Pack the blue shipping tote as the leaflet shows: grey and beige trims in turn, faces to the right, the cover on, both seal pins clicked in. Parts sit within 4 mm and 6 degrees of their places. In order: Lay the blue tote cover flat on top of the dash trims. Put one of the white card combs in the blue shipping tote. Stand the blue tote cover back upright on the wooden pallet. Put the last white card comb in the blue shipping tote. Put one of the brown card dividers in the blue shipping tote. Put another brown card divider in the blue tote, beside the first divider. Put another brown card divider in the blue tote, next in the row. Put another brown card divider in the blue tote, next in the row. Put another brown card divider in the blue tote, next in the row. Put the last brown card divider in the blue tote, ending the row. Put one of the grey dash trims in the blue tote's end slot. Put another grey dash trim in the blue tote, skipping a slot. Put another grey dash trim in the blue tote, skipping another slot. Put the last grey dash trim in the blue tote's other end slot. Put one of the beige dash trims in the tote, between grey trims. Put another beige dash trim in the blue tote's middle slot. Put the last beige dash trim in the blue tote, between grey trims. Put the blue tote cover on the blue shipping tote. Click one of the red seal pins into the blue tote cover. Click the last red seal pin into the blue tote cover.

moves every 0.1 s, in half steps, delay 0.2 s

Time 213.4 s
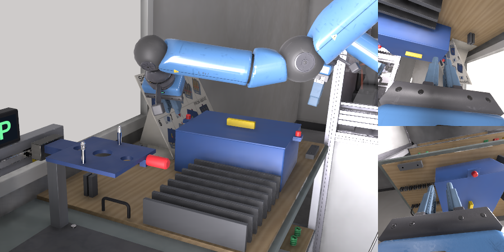C518 R602580585482598506461499408026e682556563 L493576527520571567404500528016e561534483

R518482530503500505500
R509492514
hold
hold
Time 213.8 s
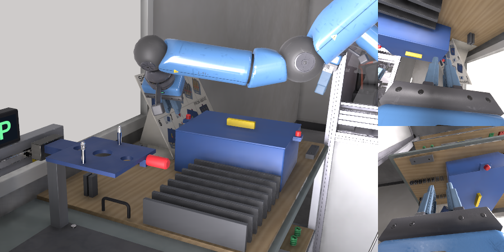C518 R607575593478597508461499408026e686557563 L493576527520571567404500528016e561534483

hold
hold
hold
hold
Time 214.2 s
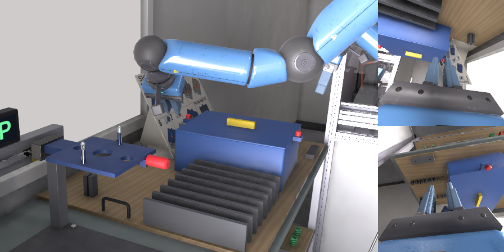C518 R607575593478597508461499408026e686557563 L493576527520571567404500528016e561534483

hold
hold
hold
hold
